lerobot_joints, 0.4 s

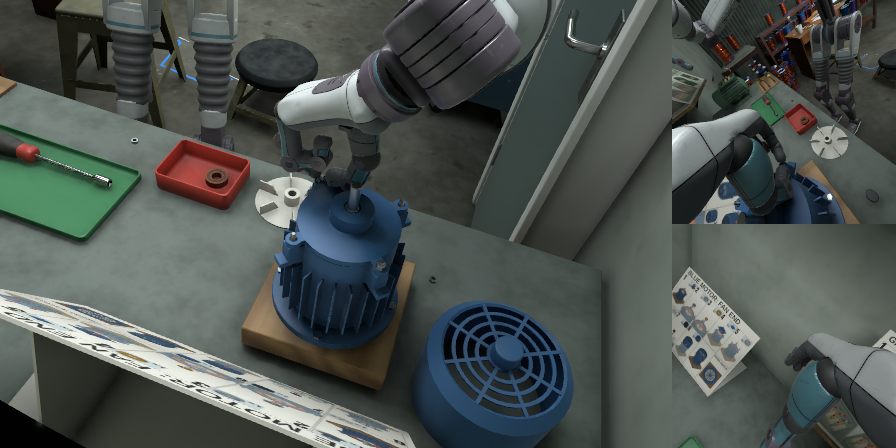R joints 84 37 -62 115 47 -97 64, 682 -70 364, 0 0 -100, 100 0 0, 119, tips 21 -14 152, 30 130 154, 6 130 155. L joints 57 49 -36 87 94 -102 -86, 631 348 177, 2 6 -100, 41 91 6, 0, tips 24 -45 133, 27 -72 135, 9 -55 79. Torso joints 540. Base. Camera 1102 328 621, -68 6 -73, -4 99 12
{"right_j1.pos": 83.6, "right_j2.pos": 37.3, "right_j3.pos": -61.6, "right_j4.pos": 115.5, "right_j5.pos": 46.7, "right_j6.pos": -96.8, "right_j7.pos": 64.0, "right_grip.pos": 100, "right_thumb_x.pos": 21.3, "right_thumb_y.pos": -13.6, "right_thumb_z.pos": 151.9, "right_index_x.pos": 30.0, "right_index_y.pos": 129.6, "right_index_z.pos": 153.6, "right_middle_x.pos": 5.7, "right_middle_y.pos": 130.3, "right_middle_z.pos": 154.5, "left_j1.pos": 56.8, "left_j2.pos": 49.1, "left_j3.pos": -36.4, "left_j4.pos": 87.3, "left_j5.pos": 94.4, "left_j6.pos": -101.8, "left_j7.pos": -85.9, "left_grip.pos": 0, "left_thumb_x.pos": 24.4, "left_thumb_y.pos": -44.5, "left_thumb_z.pos": 133.2, "left_index_x.pos": 27.5, "left_index_y.pos": -71.9, "left_index_z.pos": 135.4, "left_middle_x.pos": 8.9, "left_middle_y.pos": -55.2, "left_middle_z.pos": 79.0, "t1.pos": 539.6, "forward.pos": 0.0, "left.pos": 0.0, "turn_left.pos": 0.0}

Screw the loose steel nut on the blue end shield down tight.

{"right_j1.pos": 83.7, "right_j2.pos": 37.3, "right_j3.pos": -61.6, "right_j4.pos": 115.4, "right_j5.pos": 46.7, "right_j6.pos": -96.8, "right_j7.pos": 64.0, "right_grip.pos": 100, "right_thumb_x.pos": 21.2, "right_thumb_y.pos": -13.5, "right_thumb_z.pos": 151.9, "right_index_x.pos": 30.0, "right_index_y.pos": 129.5, "right_index_z.pos": 153.6, "right_middle_x.pos": 5.7, "right_middle_y.pos": 130.2, "right_middle_z.pos": 154.5, "left_j1.pos": 56.8, "left_j2.pos": 49.1, "left_j3.pos": -36.4, "left_j4.pos": 87.3, "left_j5.pos": 94.4, "left_j6.pos": -101.8, "left_j7.pos": -86.0, "left_grip.pos": 2, "left_thumb_x.pos": 24.4, "left_thumb_y.pos": -42.6, "left_thumb_z.pos": 133.2, "left_index_x.pos": 26.5, "left_index_y.pos": -74.9, "left_index_z.pos": 135.4, "left_middle_x.pos": 8.9, "left_middle_y.pos": -55.2, "left_middle_z.pos": 78.9, "t1.pos": 539.5, "forward.pos": 0.0, "left.pos": 0.0, "turn_left.pos": 0.0}
